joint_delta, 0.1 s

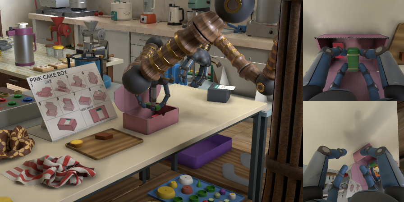R joints 41 20 -29 109 42 -116 -84, 635 -272 165, 15 44 -88, -9 90 44, 65, tips 0 -42 179, 42 0 179, 0 43 179, -42 0 179. L joints 26 50 -80 96 47 -100 18, 643 5 106, 4 0 -100, -72 70 -3, 53, tips 0 36 178, 37 -1 178, 1 -36 178, -37 1 178. Torso joints 442. Base. Camera -674 1507 734, 63 -72 -29, -75 -66 0

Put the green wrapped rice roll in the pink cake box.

R500500500500500500500501t500500500i500500500m500500500r500500500 L491487499456499524477485t500493497i490508496m493509497r509494497 B500500500
